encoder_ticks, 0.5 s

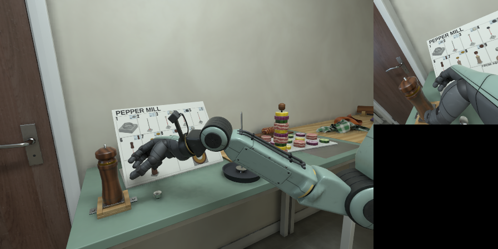R joints -8 12 108 -13 -56 80, 751 92 111, 67 51 -54, 63 -78 3, 65, tips 20 14 149, 31 98 150, 8 98 150, -13 48 80. Torso joints 589. Base. Camera 404 488 325, 40 -90 -19, -92 -39 -6
1954,2189,3279,1899,1411,2957,65,20,14,149,31,98,150,8,98,150,-13,48,80,589,0,0,2048

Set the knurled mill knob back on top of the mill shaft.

2019,2215,3295,2071,1340,2631,42,20,23,149,31,86,150,8,86,150,-13,48,80,589,0,0,2048
